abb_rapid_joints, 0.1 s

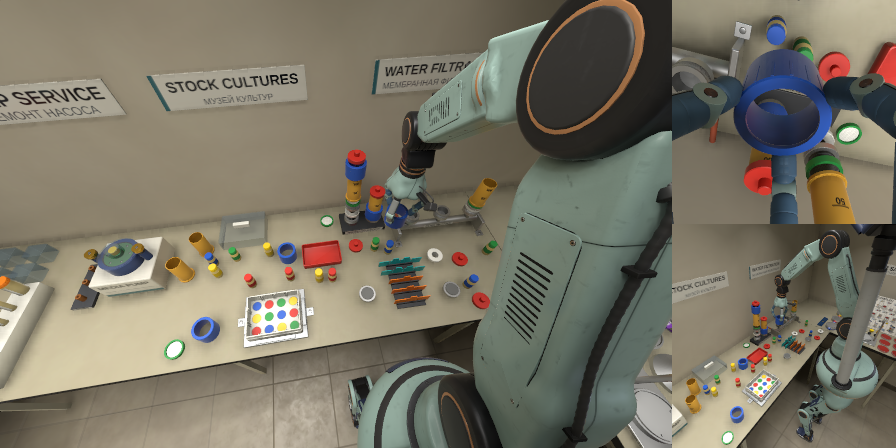R joints 5 19 111 2 44 -82, 444 -34 228, 1 1 -100, 24 97 1, 54, tips 0 -36 146, 30 17 146, -30 17 146. Torso joints 307. Base. Head -9 54. Camera 42 199 770, 58 -9 -81, -15 -99 0
MoveAbsJ [4.8,19.0,111.4,1.6,43.8,-82.2], vmax, fine, tool0;
g_MoveTo 54.5;
Set_thumb [0.0,-36.2,146.2];
Set_index [30.2,17.5,146.2];
Set_middle [-30.0,17.3,145.9];
Set_torso [307.0];
Set_base [0.0,0.0,0.0];
Set_head [-8.6,54.4];

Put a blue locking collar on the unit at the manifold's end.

MoveAbsJ [10.7,19.2,106.9,1.7,48.4,-100.6], vmax, fine, tool0;
g_MoveTo 39.7;
Set_thumb [0.0,-29.0,144.4];
Set_index [21.0,11.4,143.1];
Set_middle [-20.8,12.1,143.1];
